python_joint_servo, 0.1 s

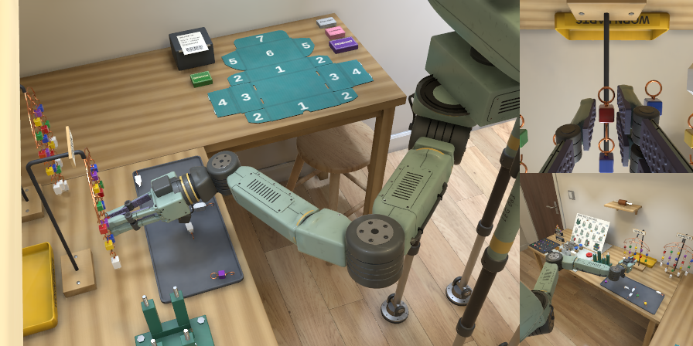R joints -47 94 97 114 -10 -66 -94, 909 -72 142, 98 1 -21, 0 100 0, 19. Torso joints 586. Base. Camera 813 715 983, -19 -68 -71, -95 30 -4
arm.servo_j([-0.825, 1.643, 1.699, 1.994, -0.177, -1.150, -1.636])
arm.gripper.move(0.019)
torso.move(0.586)
base.move(0.000, 0.000, 0.000)

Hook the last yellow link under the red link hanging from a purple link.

arm.servo_j([-0.837, 1.640, 1.696, 2.023, -0.174, -1.168, -1.636])
